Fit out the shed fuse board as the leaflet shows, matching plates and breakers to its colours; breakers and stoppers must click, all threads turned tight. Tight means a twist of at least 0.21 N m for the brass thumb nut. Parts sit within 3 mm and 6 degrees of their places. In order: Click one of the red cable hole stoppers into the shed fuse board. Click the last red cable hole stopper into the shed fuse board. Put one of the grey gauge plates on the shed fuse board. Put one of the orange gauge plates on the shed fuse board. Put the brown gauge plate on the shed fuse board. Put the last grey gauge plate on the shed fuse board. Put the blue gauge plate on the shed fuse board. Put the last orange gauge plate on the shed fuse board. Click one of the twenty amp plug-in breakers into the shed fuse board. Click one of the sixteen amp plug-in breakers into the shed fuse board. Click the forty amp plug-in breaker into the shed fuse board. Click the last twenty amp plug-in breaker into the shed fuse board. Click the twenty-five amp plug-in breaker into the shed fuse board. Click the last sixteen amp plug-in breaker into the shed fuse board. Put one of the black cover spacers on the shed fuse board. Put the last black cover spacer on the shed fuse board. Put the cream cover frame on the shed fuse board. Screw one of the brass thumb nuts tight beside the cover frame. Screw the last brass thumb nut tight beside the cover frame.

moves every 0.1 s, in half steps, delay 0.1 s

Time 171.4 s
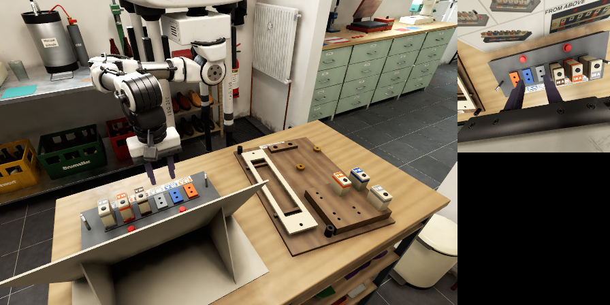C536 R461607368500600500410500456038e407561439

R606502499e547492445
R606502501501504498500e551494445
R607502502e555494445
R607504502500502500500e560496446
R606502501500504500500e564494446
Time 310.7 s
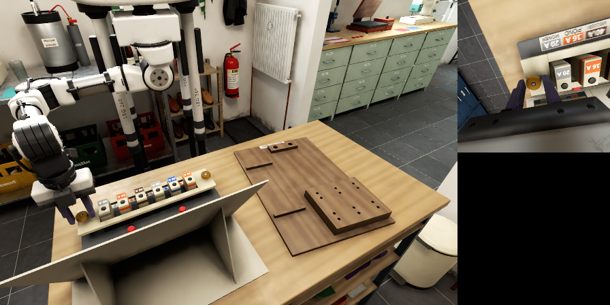C536 R408624351499600500589501545035e357574425

hold
hold
hold
hold
hold
R500500500500546500500e500496500
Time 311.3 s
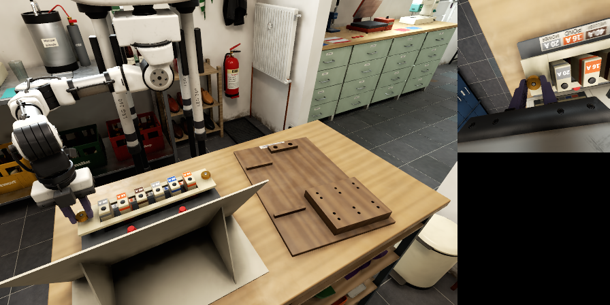C536 R408624351499600500589501545027e357574425

R498500499500592500500
R498500499500610500500e500500500
R498500499500610500500
R500500500500610500500e500500500
R500500500500612500500
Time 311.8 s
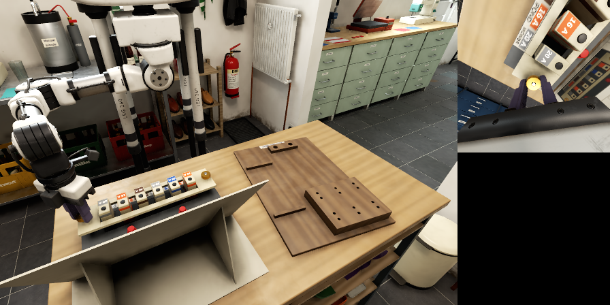C536 R408624351499600500593500463027e357574425

R500500500500612500500e500498500
R500500500500610500500
R500500500500610500500e501496498
R500500500500612500500
R500500500500612500500
